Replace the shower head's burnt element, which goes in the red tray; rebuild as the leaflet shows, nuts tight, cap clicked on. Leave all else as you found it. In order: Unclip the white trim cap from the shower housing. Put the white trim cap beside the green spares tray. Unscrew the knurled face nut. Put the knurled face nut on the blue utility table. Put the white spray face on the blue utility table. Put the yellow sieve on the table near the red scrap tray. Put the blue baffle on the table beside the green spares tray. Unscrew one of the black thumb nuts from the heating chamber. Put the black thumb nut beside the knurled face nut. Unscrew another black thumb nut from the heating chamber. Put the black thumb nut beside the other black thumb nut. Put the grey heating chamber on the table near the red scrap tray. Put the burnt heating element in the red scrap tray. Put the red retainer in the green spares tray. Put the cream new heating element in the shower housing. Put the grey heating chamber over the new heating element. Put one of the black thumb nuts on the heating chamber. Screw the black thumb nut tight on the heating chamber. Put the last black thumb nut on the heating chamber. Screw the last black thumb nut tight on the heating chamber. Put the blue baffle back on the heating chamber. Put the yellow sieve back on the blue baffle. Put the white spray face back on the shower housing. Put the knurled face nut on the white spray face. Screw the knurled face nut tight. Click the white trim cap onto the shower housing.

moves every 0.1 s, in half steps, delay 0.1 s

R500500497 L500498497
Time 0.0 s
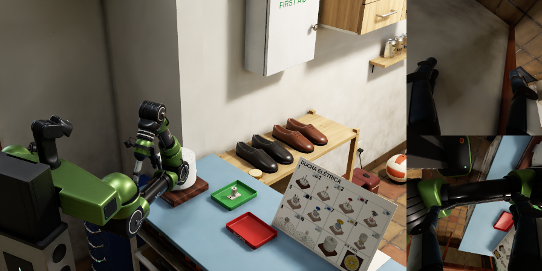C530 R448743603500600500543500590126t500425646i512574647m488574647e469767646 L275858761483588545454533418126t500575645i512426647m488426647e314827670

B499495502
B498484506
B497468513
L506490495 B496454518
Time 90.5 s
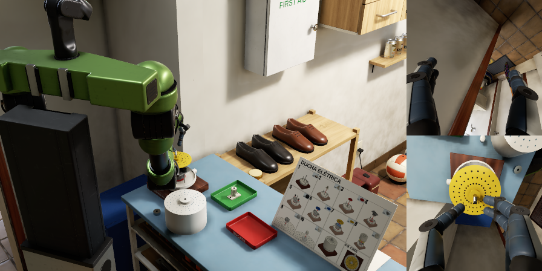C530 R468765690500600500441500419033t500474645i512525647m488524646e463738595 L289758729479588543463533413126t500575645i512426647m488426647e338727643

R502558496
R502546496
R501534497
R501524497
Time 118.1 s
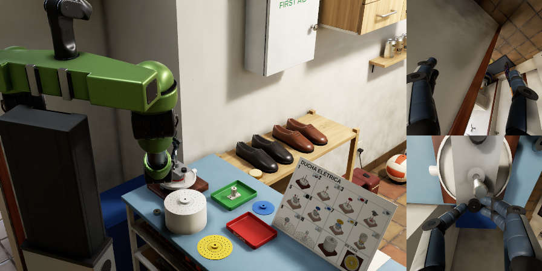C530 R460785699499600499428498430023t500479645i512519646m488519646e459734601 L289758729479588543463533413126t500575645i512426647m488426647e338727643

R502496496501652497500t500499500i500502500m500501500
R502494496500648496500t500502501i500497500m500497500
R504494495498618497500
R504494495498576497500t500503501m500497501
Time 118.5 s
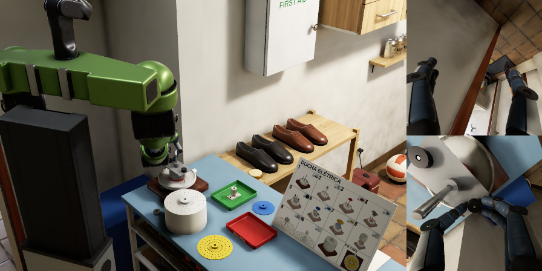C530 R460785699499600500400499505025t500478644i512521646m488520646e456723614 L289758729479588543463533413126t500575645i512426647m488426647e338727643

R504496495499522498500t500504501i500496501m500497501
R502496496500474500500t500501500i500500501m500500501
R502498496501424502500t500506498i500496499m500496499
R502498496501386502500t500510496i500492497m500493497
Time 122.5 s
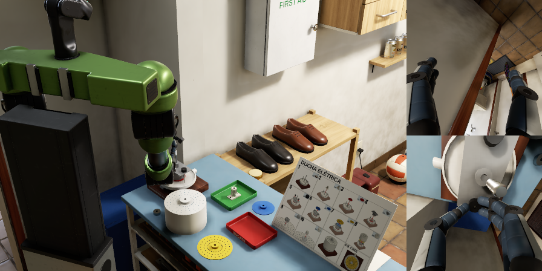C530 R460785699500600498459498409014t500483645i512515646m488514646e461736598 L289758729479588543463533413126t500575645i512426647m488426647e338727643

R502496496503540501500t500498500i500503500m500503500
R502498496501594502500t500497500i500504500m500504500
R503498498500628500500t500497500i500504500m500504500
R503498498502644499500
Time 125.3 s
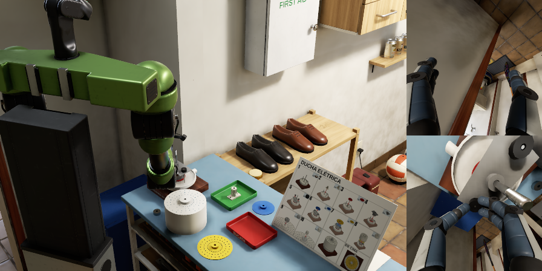C530 R460785700500600500486500401014t500484644i512515646m488514646e463738596 L289758729479588543463533413126t500575645i512426647m488426647e338727643

R502498496500528500500t500499500i500501500m500501500
R502498496500566500500t500498500i500502500m500502500
R502498496500604500500t500497500i500503500m500503500
R502498496499632498500t500497500i500504500m500503500
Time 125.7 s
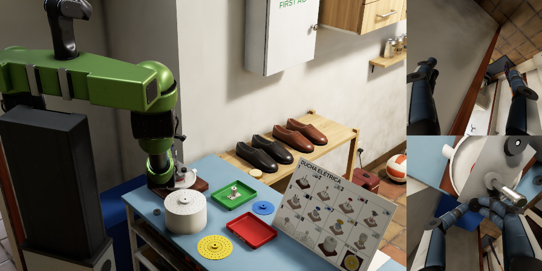C530 R460785699500600500473499404017t500482645i512516646m488516646e462738596 L289758729479588543463533413126t500575645i512426647m488426647e338727643

R503498498501646497500
R503498498501650497500t500499500
R503496498501652497500i500502500m500502500
R502496496501652497500t500499500i500502500m500503500
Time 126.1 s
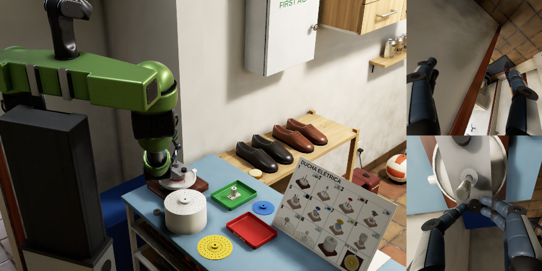C530 R460785699499600499415498447024t500479645i512520646m488519646e458732604 L289758729479588543463533413126t500575645i512426647m488426647e338727643

R502496496500646496500t500502501i500497501m500496501
R504494495498616497500t500503501
R504494495498576497500m500495500
R504494495499522498500t500501500i500499500m500498500
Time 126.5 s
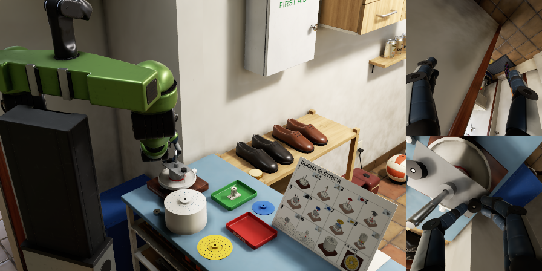C530 R460785699499600500402499521022t500480645i512519647m488518647e456720617 L289758729479588543463533413126t500575645i512426647m488426647e338727643

R502496496500474500500t500506498i500495498m500495498
R502498496501424502500t500512496i500490497m500491497
R502498496501388502500t500512496m500490497
R501498497500364500500t500510496m500492497
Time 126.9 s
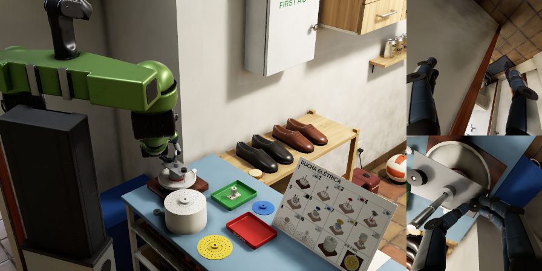C530 R460785699500600500402500521016t500483645i512516646m488515646e456720617 L289758729479588543463533413126t500575645i512426647m488426647e338727643

R501498497502352499500t500511496i500491497m500491497
R501498497502348499500t500512495
R501498497502348499500m500491496
R501498497503348501500m500491497
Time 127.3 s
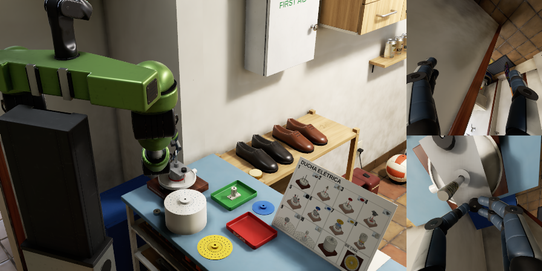C530 R460785699499600499414498448014t500483645i512515646m488514646e458731605 L289758729479588543463533413126t500575645i512426647m488426647e338727643

R501498497504356500500t500508497i500494498m500494498
Rt500503499i500498499m500498499
R502496496504466500500t500499500i500501500m500501500
R502498496503540501500t500498500i500502500m500502500
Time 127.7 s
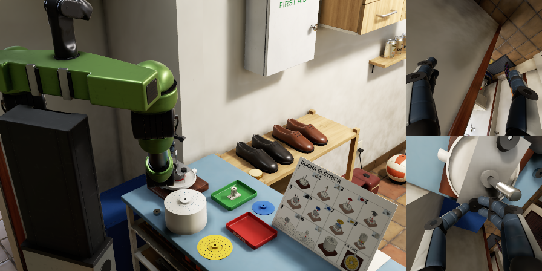C530 R460785699500600498473498404014t500483645i512515646m488514646e462737597 L289758729479588543463533413126t500575645i512426647m488426647e338727643

R502498496501594502500t500497500i500503500m500503500
R503498498500630500500t500496500i500505500m500504500
R503498498502644499500t500495500i500505500m500507500
R503498498501650497500t500495500i500504500
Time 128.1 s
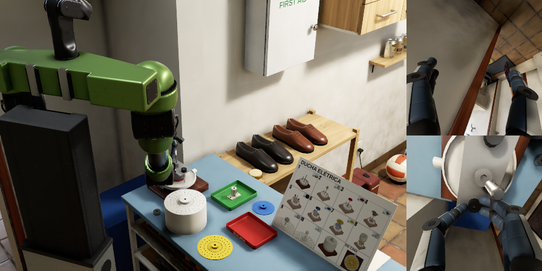C530 R460785699499600499443498418022t500479645i512518646m488517647e460736599 L289758729479588543463533413126t500575645i512426647m488426647e338727643

R503496498501652497500t500498500
R502496496501654497500
R502494496500648496500t500504500i500496500m500496500
R504494495498616497500t500504500m500495500
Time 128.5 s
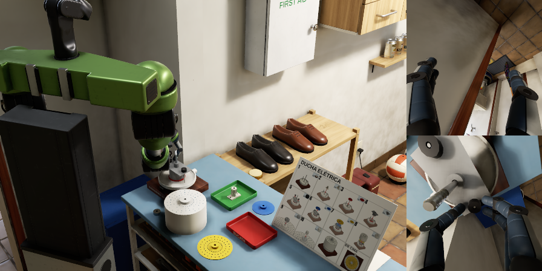C530 R460785699498600500401498485030t500475645i512522646m488522647e457727610 L289758729479588543463533413126t500575645i512426647m488426647e338727643

R504494495498576497500t500504500i500495500
R504496495499522498500t500504500i500495500m500495500
R502496496500474500500t500504500
R502498496500424500500t500502500i500499500m500499500
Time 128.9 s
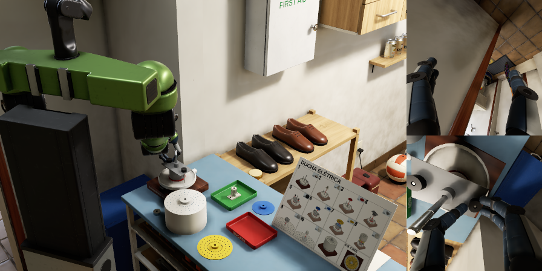C530 R460785699500600500406500534021t500480645i512518647m488517647e456717620 L289758729479588543463533413126t500575645i512426647m488426647e338727643

R502498496500386500500t500502499i500497499m500498499
R502498496500362500500t500507497i500494497m500495497
R501498497502352499500t500511495i500491496m500491496
R501498497502350499500t500512495i500490496m500491496
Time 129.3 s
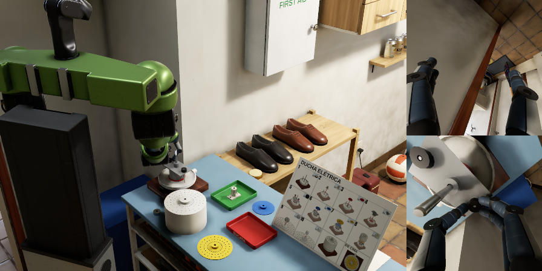C530 R460785699499600499401499486017t500482645i512516646m488515646e456726611 L289758729479588543463533413126t500575645i512426647m488426647e338727643

R501496497503348501500t500513495m500490497
R501496497503348501500
R501496497504354500500i500491497
R502496499506392501500t500513495
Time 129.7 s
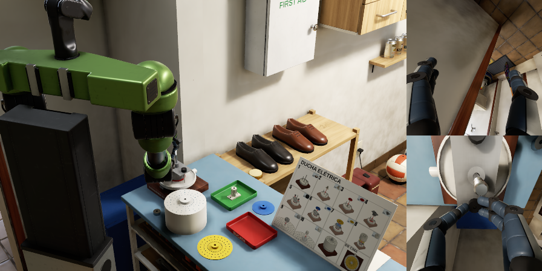C530 R460785699499600498442498419014t500483644i512514645m488514646e460735600 L289758729479588543463533413126t500575645i512426647m488426647e338727643

hold
hold
R502496499503492501500
hold
